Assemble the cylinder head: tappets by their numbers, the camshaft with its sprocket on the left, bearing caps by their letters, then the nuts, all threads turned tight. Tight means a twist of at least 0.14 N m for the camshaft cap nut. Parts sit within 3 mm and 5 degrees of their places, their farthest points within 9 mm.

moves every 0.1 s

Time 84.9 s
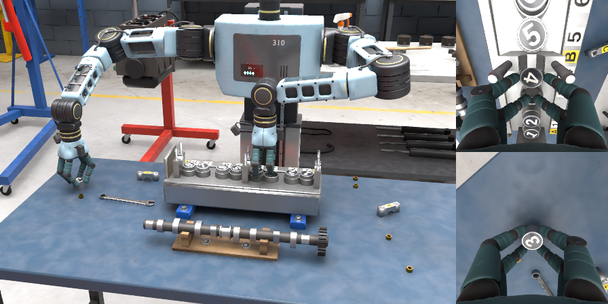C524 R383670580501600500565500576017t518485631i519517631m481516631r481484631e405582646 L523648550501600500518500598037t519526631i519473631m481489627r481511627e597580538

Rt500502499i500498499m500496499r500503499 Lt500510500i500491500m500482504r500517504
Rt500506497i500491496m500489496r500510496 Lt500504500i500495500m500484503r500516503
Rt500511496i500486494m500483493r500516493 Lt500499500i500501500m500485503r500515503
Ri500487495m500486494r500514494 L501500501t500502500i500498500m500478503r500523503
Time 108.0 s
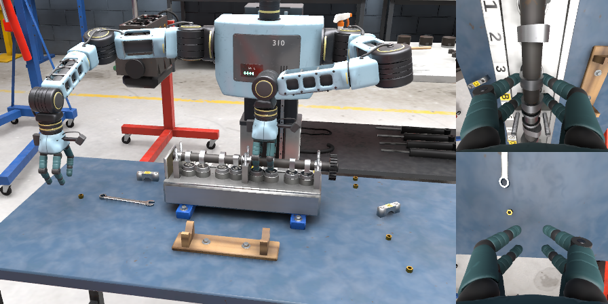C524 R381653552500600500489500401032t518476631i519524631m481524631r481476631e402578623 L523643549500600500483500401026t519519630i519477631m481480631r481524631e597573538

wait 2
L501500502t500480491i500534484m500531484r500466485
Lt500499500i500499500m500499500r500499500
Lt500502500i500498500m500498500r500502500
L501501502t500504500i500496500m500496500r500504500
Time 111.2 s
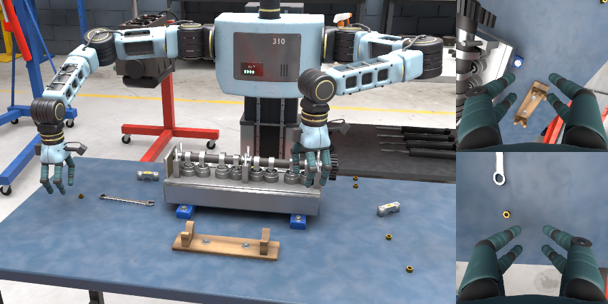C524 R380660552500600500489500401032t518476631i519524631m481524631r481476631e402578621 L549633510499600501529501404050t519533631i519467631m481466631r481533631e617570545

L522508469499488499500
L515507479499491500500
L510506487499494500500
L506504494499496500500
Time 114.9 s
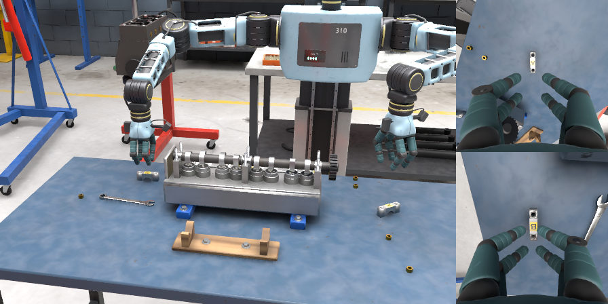C524 R433660594500600500488500401015t518484629i519515629m481513628r481487629e455578662 L607638540500600500541500409028t519522630i519477631m481477630r481522631e670573583

R506500500 L507532501t500488497i500516495m500517495r500484495
R505499500m500510503 L506541502t500503502i500497502m500497502r500503502
R505499500500499500500 L505546502i500495502m500496502r500504502
Rr500498501 L503545502
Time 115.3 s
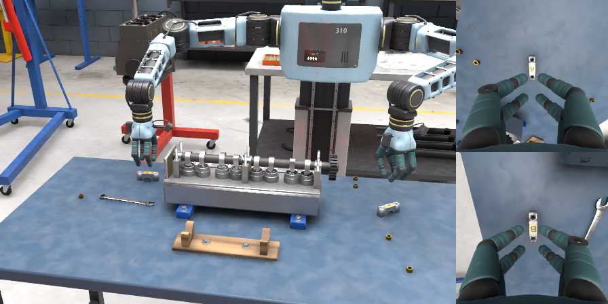C524 R434660593500600500488500401024t518480631i519519631m481519630r481481631e455578662 L608647540500600500541500409014t519516630i519486629m481486629r481514629e670577583

L503540502m500495501
L502529501i500498500
L501519501
Lr500501500
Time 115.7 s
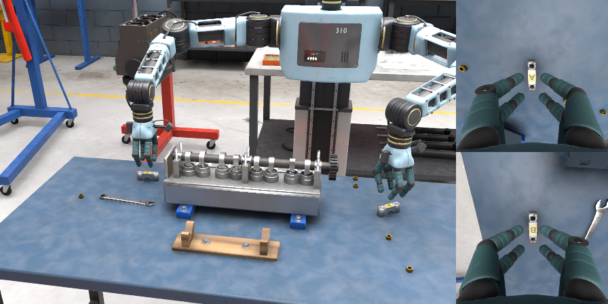C524 R435660593500600500489500401025t518479631i519520631m481520631r481479631e455578662 L609660540500600500541500409025t519520631i519479631m481479631r481520631e669582583

hold
hold
hold
hold
R500506500
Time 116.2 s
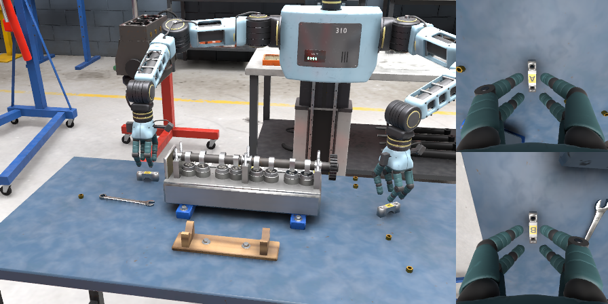C524 R434660593500600500489500401025t518479631i519520631m481520631r481479631e455578662 L609661540500600500541500409025t519520631i519479631m481479631r481520631e669582583

R500512500
R499518499
R499519500
R499518499
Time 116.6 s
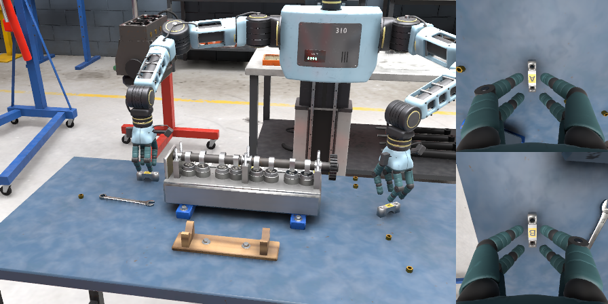C524 R434664593500600500489500401025t518479631i519520631m481520631r481479631e456579660 L609661540500600500541500409025t519520631i519479631m481479631r481521631e669582583

R500516501
R501513501
R501509501
hold
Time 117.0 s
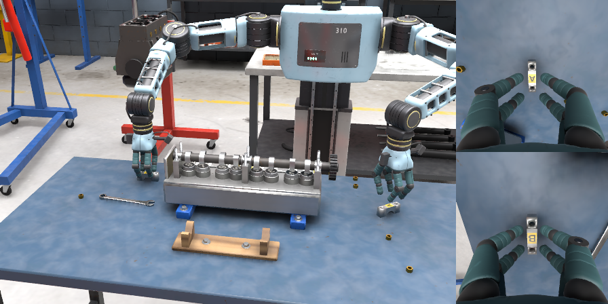C524 R434670593500600500489500401025t518479631i519520631m481520631r481479631e456580658 L609661540500600500541500409025t519520631i519479631m481479631r481521631e669582583

hold
R501500501
hold
L501500501
hold
Rt500506500i500495500m500495500r500506500
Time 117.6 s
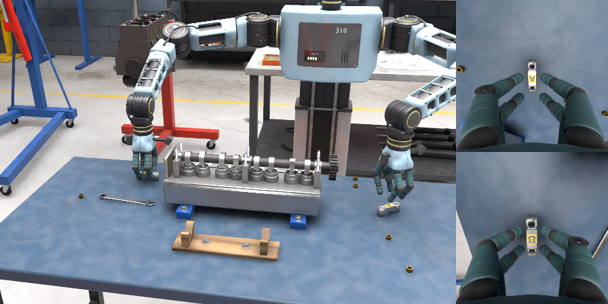C524 R434671593500600500489500401025t518479631i519520631m481520631r481479631e456581657 L609661540500600500541500409025t519520631i519479631m481479631r481521631e669582583

Rm500490500
R501500501t500506500i500495500
Rt500506500i500495500m500496500r500506500
Ri500495500m500501500r500501500
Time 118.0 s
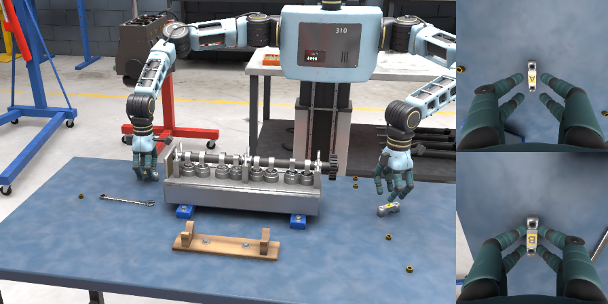C524 R434671593500600500489500401014t518486632i519516631m481513631r481484632e456581657 L609661541500600500541500409025t519520631i519479631m481479631r481521631e669582583

Rt500503499i500496499m500496499r500505499
Rt500507497i500488495m500486495r500512495
Rt500512494i500480491m500478490r500520491
Rt500514493i500479489m500478489r500521489
Ri500480490r500521490
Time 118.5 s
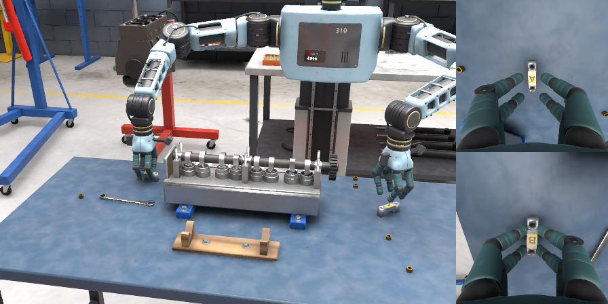C524 R434671593500600500489500401010t518488631i519514631m481512631r481486631e456581657 L609661540500600500541500409025t519520631i519479631m481479631r481521631e669582583

R501496501
R501492501m500479490
R501484500
R502476500
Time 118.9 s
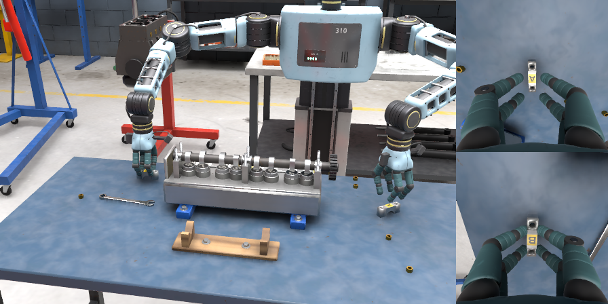C524 R434669593500600500489500401010t518488630i519514631m481512631r481486631e456580658 L609661540500600500541500409025t519520631i519479631m481479631r481521631e669582583

R502467500
R503459500
R504450499500498500500
R508444497500495500500
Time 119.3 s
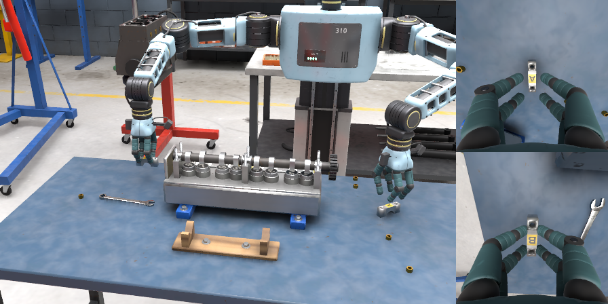C524 R434656592500600500490500401010t518488630i519514631m481512631r481486631e455578662 L609661540500600500541500409025t519520631i519479631m481479631r481521631e669582583

R513440494500492500500
R519440491500488500500
R526443487500484500500
R533447483501480500500
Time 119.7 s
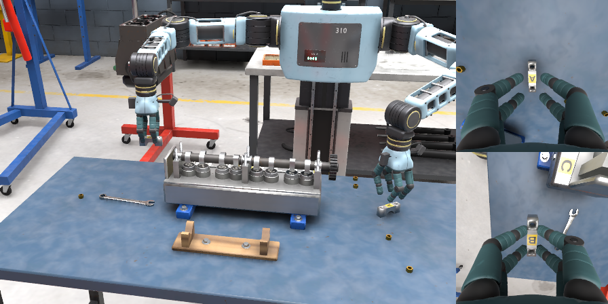C524 R440638589499600499503499400010t518488630i519514631m481512631r481486631e455576665 L609661541500600500541500409025t519520631i519479631m481479631r481521631e669582583

R542454478501477500500e502489481
R549461474501474500500e503488475
R554469471500472500500e504488472
R558476470500470500500e506487467
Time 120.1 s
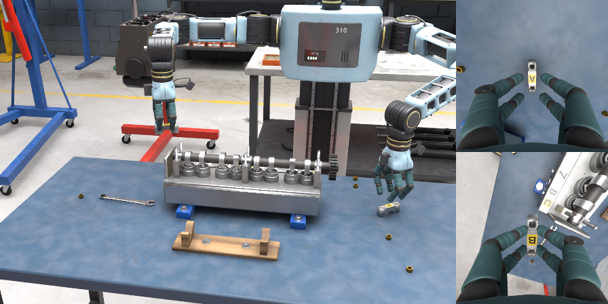C524 R455626581499600500530500405010t518488630i519514631m481512631r481486631e456572659 L609661540500600500541500409025t519520631i519479631m481479631r481521631e669582583

R561483468500469500500t500512495i500480490
R563489467500468500500
R564493466500467499500
R564496466500467499500
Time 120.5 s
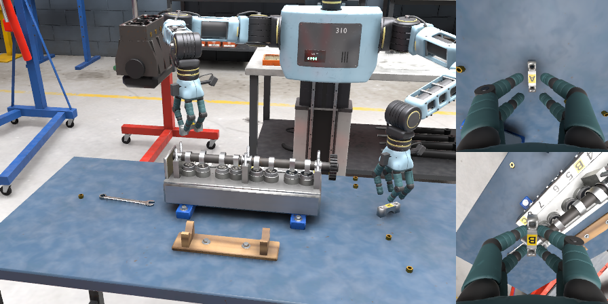C524 R471622571499600500558501418010t518487631i519514631m481512631r481486631e459569647 L609661540500600500541500409025t519520631i519479631m481479631r481521631e669582583

R564497466500467499500
R563497467500467499500
R561497468499469500500e526492456
R557497470499470500500
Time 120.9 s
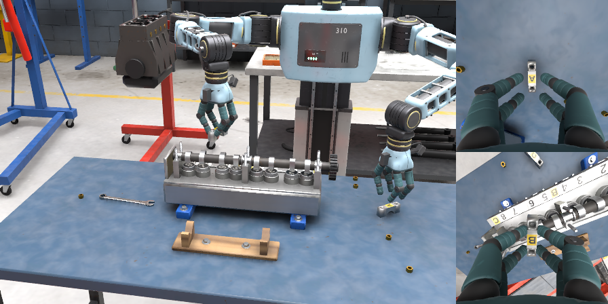C524 R493622559499600500585501447010t518487631i519514631m481512631r481486631e465567632 L609661540500600500541500409025t519520631i519479631m481479631r481521631e669582583

R551496474499473500500
R544496478500475499500
R535497483500479499500
R526498487499483499500
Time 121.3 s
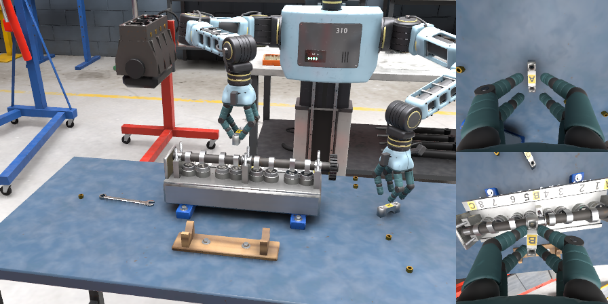C524 R507621551500600500596500472010t518487631i519514631m481512631r481486631e473566622 L609661540500600500541500409025t519520631i519479631m481479631r481521631e669582583

R518498491499487500500
R512498495499491500500
R507498498499494500500
hold
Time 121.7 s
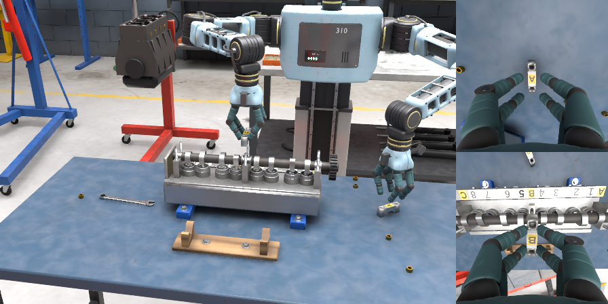C524 R511620549500600500598500482010t518487631i519514631m481512631r481486631e476566618 L609661540499600500541500409025t519520631i519479631m481479631r481521631e669582583

hold
R500499501
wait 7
R499500502
hold
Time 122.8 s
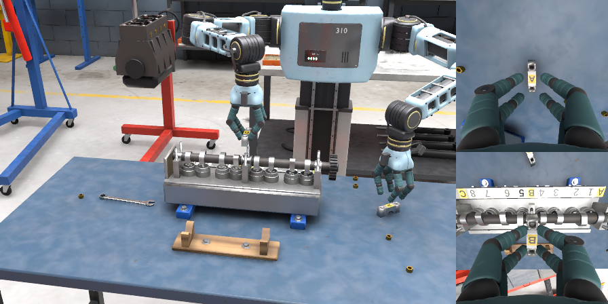C524 R511620549500600499598500482010t518487631i519514631m481512631r481486631e476566618 L609661540499600500541500409025t519520631i519479631m481479631r481521631e669582583

hold
hold
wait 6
R501504503500498500500t500514493i500476487m500474485r500524487 L500506501500499500500
R502509504500497500500t500522488i500465477m500464475r500535477 L500512501500498500500
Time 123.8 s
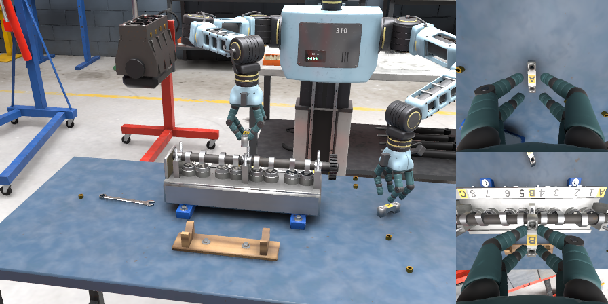C524 R510621549500600499598500483010t518487631i519514631m481512631r481486631e476566619 L609662540499600500541500409025t519520631i519479631m481479631r481521631e669582583

R502513506500497500500t500524487i500464475m500462473r500537475 L500518501
R502514506500497500500 L500519500500498500500
R501515504 L500519501
R501515503 L500517501
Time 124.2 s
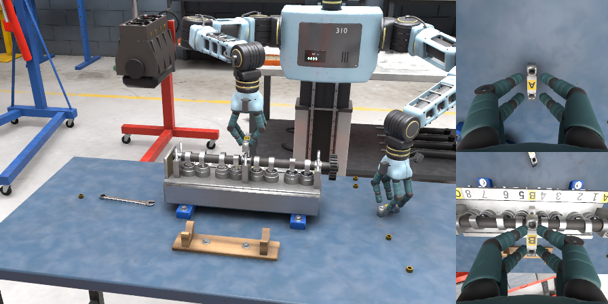C524 R511626551500600499599500486009t518488630i519513630m481512631r481486631e475568619 L609668540500600500543501410025t519520631i519479631m481479631r481521631e667585583

R500515502 L500513501
R500514501 L500510501
R500514501e501503499
R500514501
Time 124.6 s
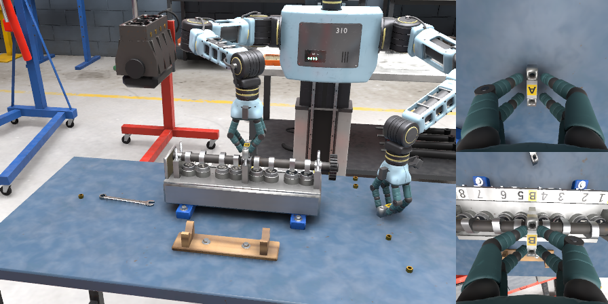C524 R511630551500600499599500486009t518488630i519513630m481512631r481486631e475570619 L609671540500600500543501410025t519520631i519479631m481479631r481521631e666587583

R500512502 L500500501
R500511502
R500509502
R500508501
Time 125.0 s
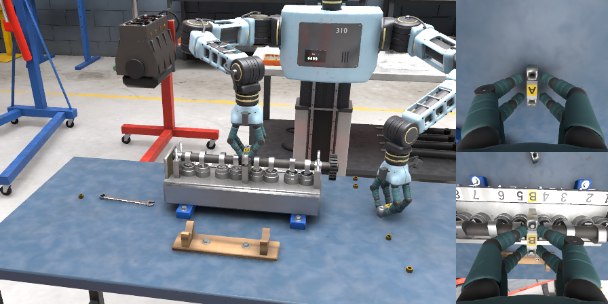C524 R511634551500600500599500486009t518488630i519513630m481512631r481486631e475571619 L609672540500600500543500410025t519520631i519479631m481479631r481521631e666587583

hold
R501504501
hold
hold
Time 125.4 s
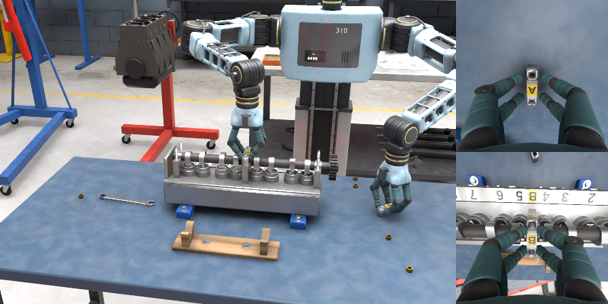C524 R511636551500600499599500486009t519488630i519513630m481512631r481486631e475571619 L609672540500600500543500410025t519520631i519479631m481479631r481521631e666587582

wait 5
L499499500
hold
hold
L500500501
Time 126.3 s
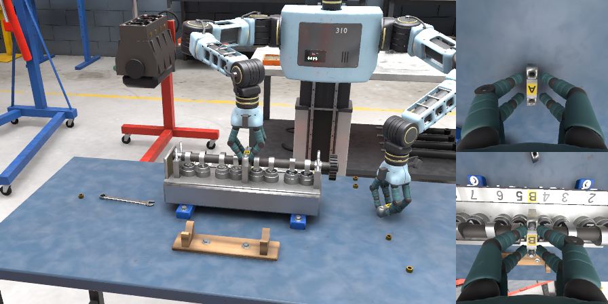C524 R511636551500600499599500486009t519488630i519513630m481512631r481486631e475571619 L608672540500600500543500410025t519520631i519479631m481479631r481521631e666587582

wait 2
R500499501t500512495i500480490m500479489r500521490 Lt500494500i500510500m500510500r500494500
R500498501t500501500i500501500m500501500r500500501 L501500501
Rt500498500i500502500m500502500r500498500 Lt500494500i500505500m500505500
R500498501t500496500i500504500m500504500r500496500 Lt500494500i500505500m500505500r500494500
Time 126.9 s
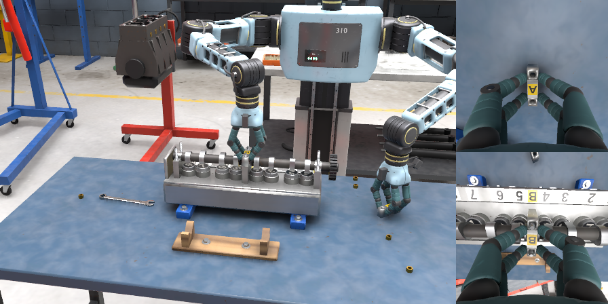C524 R511635551500600499599500486013t519486631i519516631m481514631r481485632e475571619 L609672540500600500543500410014t519516632i519486631m481486631r481516632e666587582

L500500501t500496498i500505498m500505498r500494498
Rt500497500 Lt500492496i500514494m500513494r500487494
Rm500503500r500498500 Lt500487494i500522490m500521490r500480491
Rt500498500i500501500m500503500 Lt500486494i500522489m500521490r500480490
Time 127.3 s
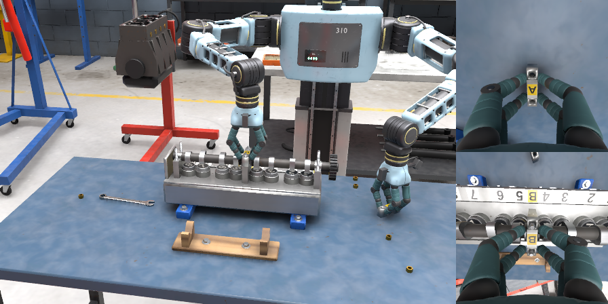C524 R511635551500600499599500486019t519482631i519518630m481517631r481482631e475571619 L609672540500600500543500410011t519514631i519487631m481487631r481514631e666587582

L500499501
R500495501i500501500 L500496501
R500491502500501500500i500501501 L500491501
R501485503500505500500 L500482501
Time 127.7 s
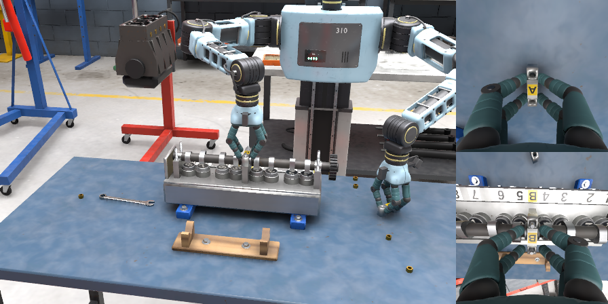C524 R511634551500600499599500486022t519481631i519519631m481519631r481481631e475571619 L608671540499600500543500410010t519514631i519487631m481488631r481514631e666587582

R501481505500509500500 L500474501
R502479509500517500500t500499500 L500464502500499500500
R502480513500524500500 L499455502500498500500e507479501
R503484519500533500500 L495446501500496500500e503475499
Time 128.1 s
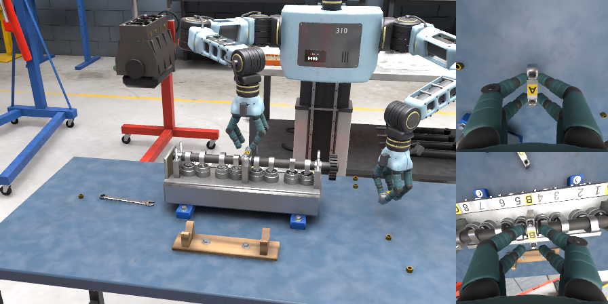C524 R511628553500600499595500467023t519480631i519519631m481519631r481481631e474569620 L608659540499600500544500410010t519514631i519487631m481488631r481514631e668583583

R503489524500540500500 L491440501500494500500
R503494529500547500500e489494514 L483438501500490500500
R504498532500552500500e488495516 L476438502500486500500
R504500534501555500500e487495518 L465443502500481500500
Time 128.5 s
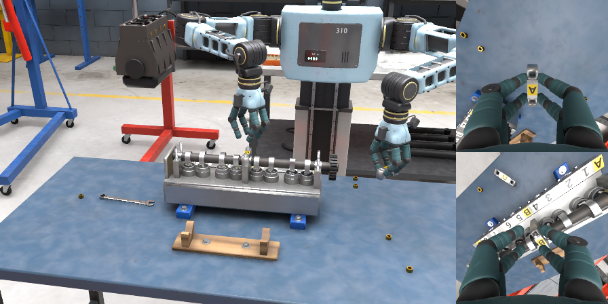C524 R512626561499600499572500431023t519480631i519519631m481519631r481481631e470567625 L604643540499600499552500414010t519514631i519487631m481488631r481514631e668574582

R505501535501556499500e488498517 L456449501500477500500
R504505535501557499500e488501517 L447458501501473500500
R505509536500557499500e488502518 L440466501501470500500
R505515536500557500500 L436474502500469500500
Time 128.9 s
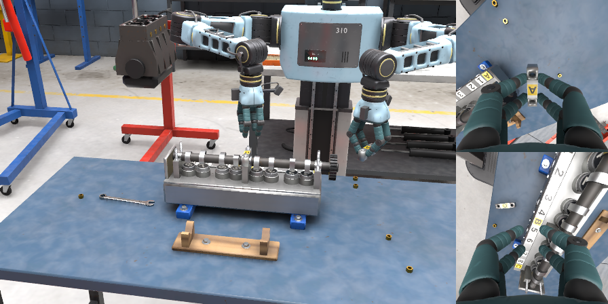C524 R514628573499600500512500401023t519480631i519519631m481519631r481481631e466566631 L586627540500600500576500435010t519514631i519487631m481488631r481514631e656569578

R505521536500557500500 L435481502500468500500
R505525536501557500500 L439487503500469500500
R505528536501557499500 L445490502500471501500
R505530535500556499500e492510515 L455492502499476501500
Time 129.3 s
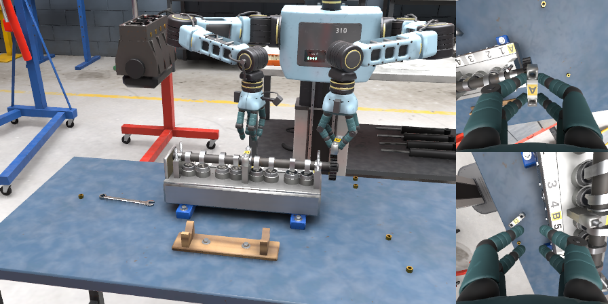C524 R515636584500600500452500412023t519480631i519519631m481519631r481481631e463569637 L567623540500600500593500463010t519514631i519487631m481488631r481514631e637566577

R506532533500554500500 L464494502499480501500
R506533530500550500500 L475495501499485501500
R505535526500545500500 L484496501499489501500
R504537521500538500500 L492497500499493500500
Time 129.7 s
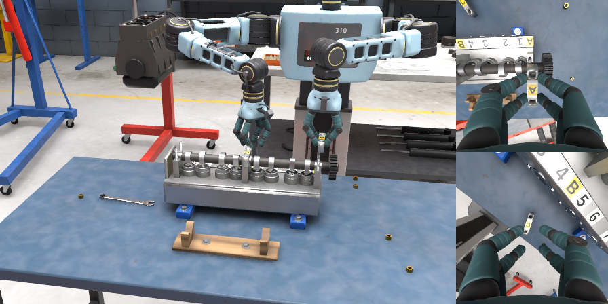C524 R517647593500600500414500449023t519480631i519519631m481519631r481481631e461573640 L559621541500600500598500479010t519514631i519487631m481488631r481514631e626566578

R503537515500531500500
R502535510500523500500 L500498500500498500500
R502530506500516500500
R501523504
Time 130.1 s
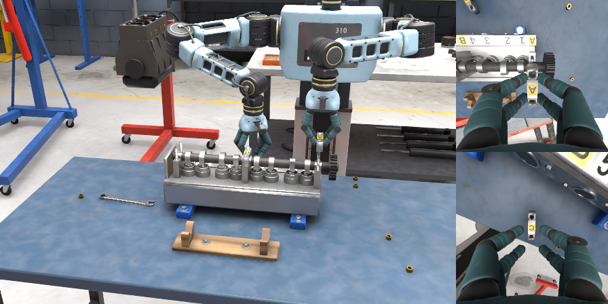C524 R517658596500600501404500473023t519480631i519519631m481519631r481481631e461577640 L558621540500600500598500482010t519514631i519487631m481488631r481514631e625566579

R501516502500505500500
R501509502
hold
hold
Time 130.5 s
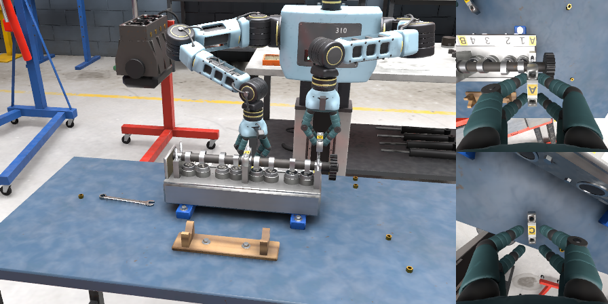C524 R517661596500600501403500475023t519480631i519519631m481519631r481481631e461579640 L558621540500600500598500482010t519514631i519487631m481488631r481514631e625566579

hold
hold
hold
hold
R502499500 L502499502
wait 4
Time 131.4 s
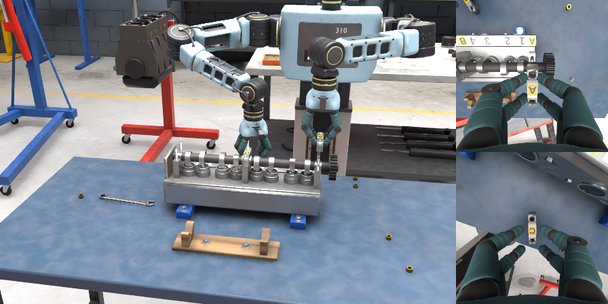C524 R517661596500600501403500475023t519480631i519519631m481519631r481481631e461579640 L558621541500600500598500482010t519514631i519487631m481488631r481514631e625566579

R501506501e502500496 L502504503t500481491i500530482m500529483r500471484
R501513501500499500500e503502494 L503509506t500476487i500536475m500536476r500464477
R501518501e503505494 L503514508t500475486i500537474m500536475r500464476
R501519500e503506494 L503515508
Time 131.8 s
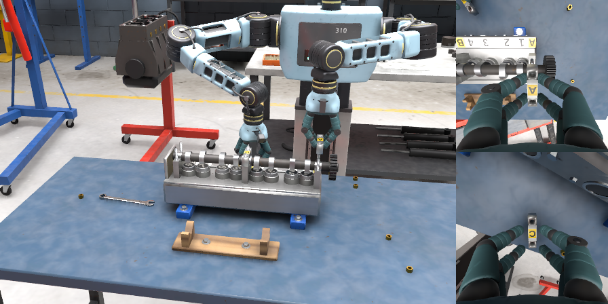C524 R517665596500600501403500475023t519480631i519519631m481519631r481481631e461580638 L558624542500600500598500482009t519513630i519488630m481488630r481514631e626567578

R501519501e503506494 L503516506
R501517501 L502516504
R501513501 L502515502
R501509501 L501515501
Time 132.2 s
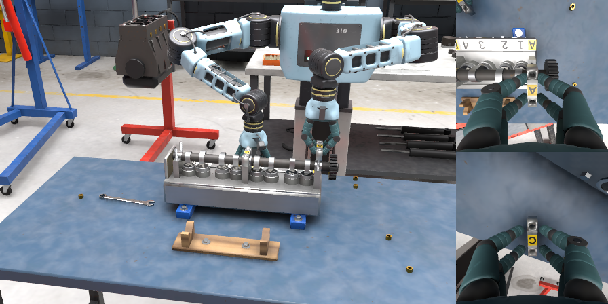C524 R517670596500600501403500474023t519480631i519519631m481519631r481481631e462582637 L558629543500600500598500482009t519513630i519488630m481488630r481514631e627569578

R501505501 L502515501
L502514501
L502512501
L502511501
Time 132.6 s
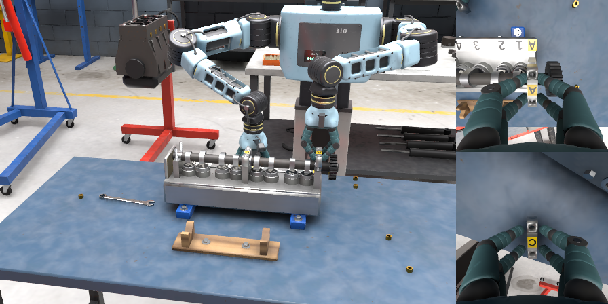C524 R517671596500600501403500474023t519480631i519519631m481519631r481481631e463582637 L558634543500600500598500482009t519513630i519488630m481488630r481514631e627571578

L502509501
L502508501
L502506501
L502504501
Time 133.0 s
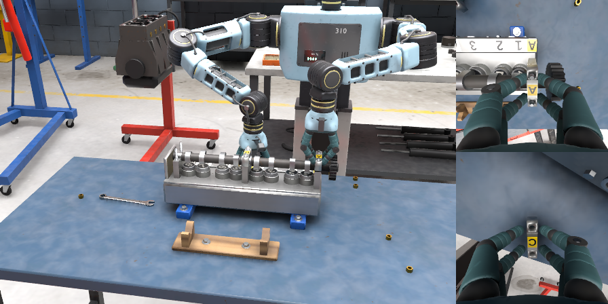C524 R517671596500600501403500474023t519480631i519519631m481519631r481481631e463582637 L558636543500600500598500482009t519513630i519488630m481488630r481514631e627573578

hold
hold
Lt499476488r500464476
R501500500
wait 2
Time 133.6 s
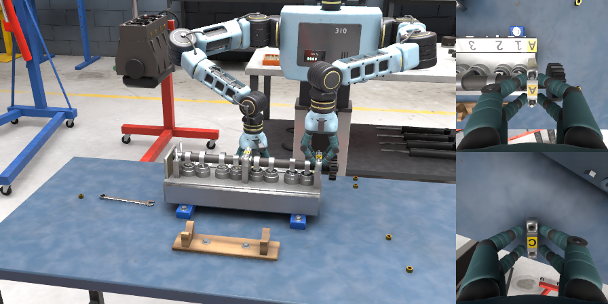C524 R517671596500600501403500474023t519480631i519519631m481519631r481481631e463582636 L558636543500600500598500482009t518513630i519488630m481488630r481514631e627573578

Rt500505501i500494500m500496501r500506500 Lt500482491i500530482m500529482r500471483
R501500501t500509501 L502499501t500494498i500511496m500511496r500489496
Rt500504500i500494500m500495500 Lt500501500i500499500m500499500r500501500
Rt500505500i500495500m500494500r500505500 Lt500503500i500497500m500497500r500503500
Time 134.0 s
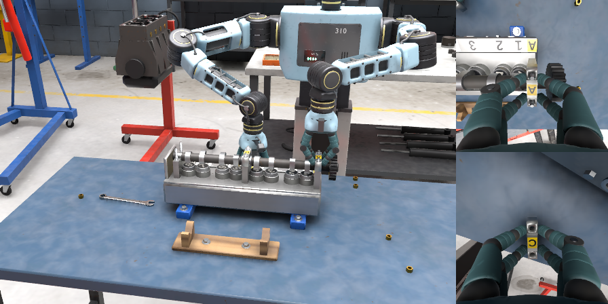C524 R517671596500600501403500474014t519485632i519515632m481516632r481485632e463582636 L558636543500600500598500482012t519514630i519485631m481486631r481515631e627573578

Rt500504498i500493497m500494498r500506498 L502499501t500505500i500497500m500496500r500504500
Rt500510496i500486494m500487495r500513494 Lt500504500i500498499
Rt500514493i500479489m500480490r500520490 Lt500504500r500503500
Rt500514493i500478489m500479489r500521489 Lr500503500
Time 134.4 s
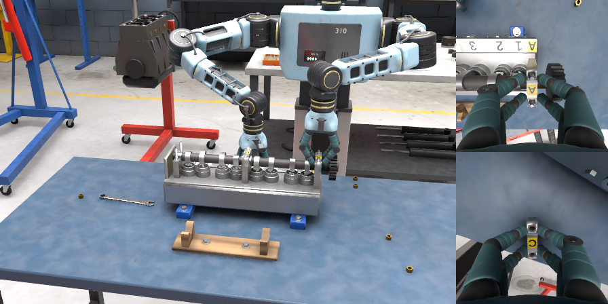C524 R517672596500600501403500474011t519487631i519514631m481514631r481487631e463582636 L558636543500600500598500482017t519516630i519483631m481483631r481517631e627573578

Rt500513494m500480490r500520490 L502499500t500504501r500503500
R502496501 L502496500r500503500
R502492501i500479490 L502492501r500504500
R502485501 L503487501t500504501
